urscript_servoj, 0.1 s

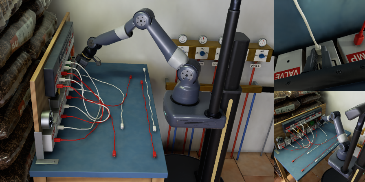R joints 22 53 65 21 35 -37, 688 -207 62, 51 1 -86, -1 100 1, 13. Torso joints 484. Base. Camera 448 1558 900, -7 -88 -47, -100 4 6
servoj([0.3872, 0.9285, 1.1377, 0.3624, 0.6091, -0.6492])
rq_move(225)
set_torso([0.484])
set_base([0.000, 0.000, 0.0000])

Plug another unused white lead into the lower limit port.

servoj([0.3846, 0.9255, 1.1430, 0.3490, 0.6032, -0.6408])
rq_move(190)
set_base([0.000, 0.000, 0.0002])
